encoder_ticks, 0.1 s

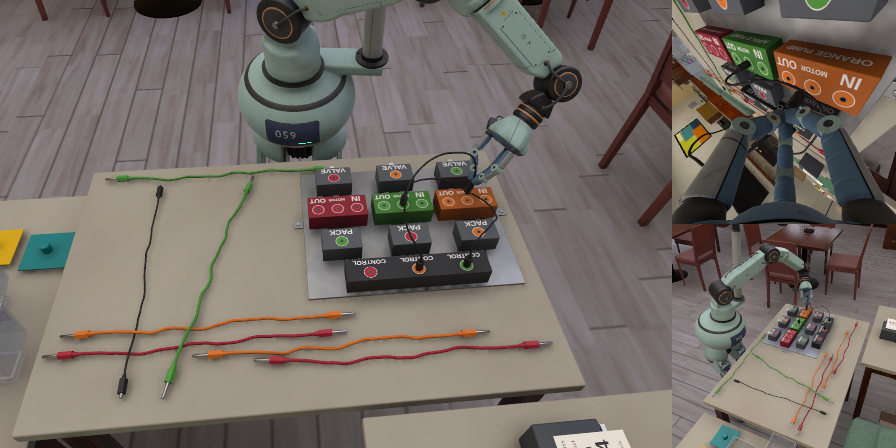R joints -67 55 71 -45 85 21, 332 433 118, 44 -59 -68, 50 79 -36, 0, tips 0 -5 147, 7 4 146, -5 6 147. Torso joints 283. Base. Camera 1131 138 884, -65 -1 -76, -3 100 1
1286,2672,2857,1533,3012,2288,0,0,-5,147,7,4,146,-5,6,147,283,0,0,2048

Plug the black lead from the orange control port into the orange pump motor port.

1287,2673,2858,1533,3008,2291,0,0,4,143,-1,0,141,5,-3,140,283,0,0,2048
